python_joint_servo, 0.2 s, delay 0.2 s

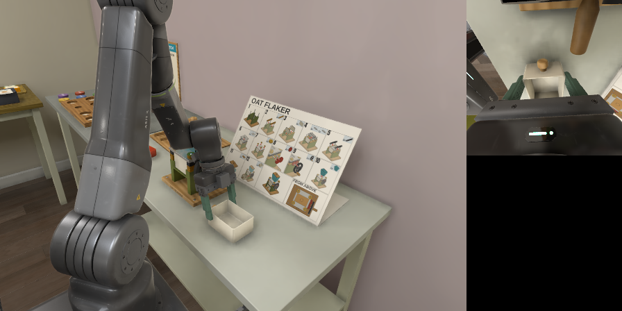R joints -34 34 114 -20 42 -42, 399 97 906, 1 -26 -96, 100 4 0, 78. Torso joints 477. Base. Camera -21 -421 1431, 59 66 -47, 75 -66 2
arm.servo_j([-0.598, 0.589, 1.995, -0.343, 0.727, -0.733])
arm.gripper.move(0.078)
torso.move(0.477)
base.move(0.000, 0.000, 0.000)

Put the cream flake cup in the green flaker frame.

arm.servo_j([-0.710, 0.470, 2.038, -0.300, 0.780, -0.851])
arm.gripper.move(0.074)
